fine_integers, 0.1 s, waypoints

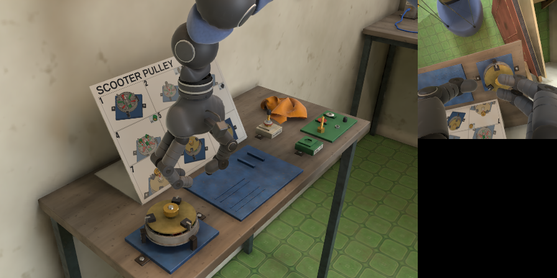R 606 149 168, 0 0 -100, 38 93 0, 36, tips 0 -30 158, 15 28 160, -15 29 160. Base. Camera 194 655 642, 52 -68 -51, -79 -61 1
60624,14907,16763,-6031,-30829,40,3625,0,-3024,15811,1517,2830,16010,-1517,2872,16007,0,0,0

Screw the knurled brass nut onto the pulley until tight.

done
